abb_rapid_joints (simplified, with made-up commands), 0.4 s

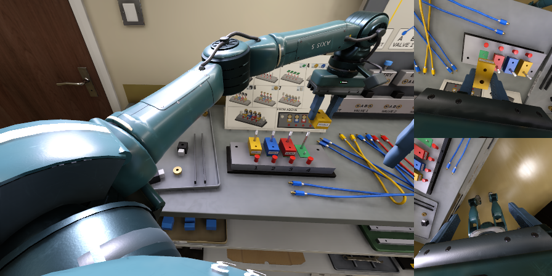R joints 126 25 -89 103 -55 98 -99, 349 -51 1206, 0 0 -100, 0 -100 0, 110. L joints 100 13 -88 44 -86 100 74, 612 139 1085, -1 0 -100, -67 74 1, 33. Torso joints 416. Base. Head 46 40. Camera 89 61 1354, 54 55 -64, 72 -70 0
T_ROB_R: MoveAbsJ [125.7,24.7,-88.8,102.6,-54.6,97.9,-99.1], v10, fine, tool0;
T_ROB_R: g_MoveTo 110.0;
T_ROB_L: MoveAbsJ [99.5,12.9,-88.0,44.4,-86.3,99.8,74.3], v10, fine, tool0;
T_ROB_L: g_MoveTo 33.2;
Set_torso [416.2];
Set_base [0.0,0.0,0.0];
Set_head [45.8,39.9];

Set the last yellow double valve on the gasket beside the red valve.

T_ROB_R: MoveAbsJ [125.7,24.8,-88.7,102.7,-54.6,97.8,-99.1], v10, fine, tool0;
T_ROB_L: MoveAbsJ [96.6,14.5,-88.8,47.9,-87.3,96.5,75.9], v100, fine, tool0;
T_ROB_L: g_MoveTo 0.0;
Set_head [45.6,39.9];
